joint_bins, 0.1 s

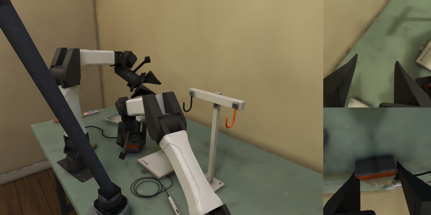R joints 69 52 57 40 106 26, 290 223 15, 44 36 -82, -63 78 1, 75. L joints -9 -3 98 49 51 103, 447 216 265, 54 -56 -63, -84 -30 -45, 75. Camera -274 -411 506, 73 60 -33, 64 -77 0

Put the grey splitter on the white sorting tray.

128 124 128 132 128 127 254 128 128 128 128 128 128 255
